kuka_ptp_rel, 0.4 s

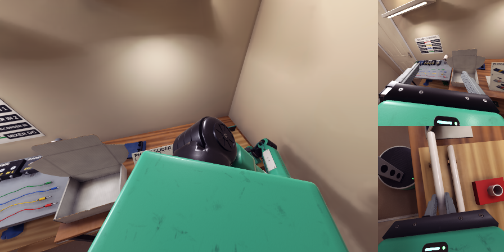R joints -51 -5 81 83 -101 85 -130, -184 -570 78, 46 10 -88, 48 -86 16, 20. L joints 38 46 -3 142 -111 74 -4, 482 194 650, 72 -64 -27, -69 -61 -39, 110. Torso joints 907. Base. Head -78 45. Camera 67 -79 851, 15 -69 -71, -98 -21 0

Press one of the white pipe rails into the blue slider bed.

R: PTP_REL {A1 4.27, A2 -0.19, A3 5.84, A4 0.31, A5 -4.85, A6 4.91, A7 -0.60}
R: GRIP(0.0)
L: PTP_REL {A1 -0.05, A2 0.00, A3 0.01, A4 0.03, A5 -0.03, A6 -0.01, A7 0.00}
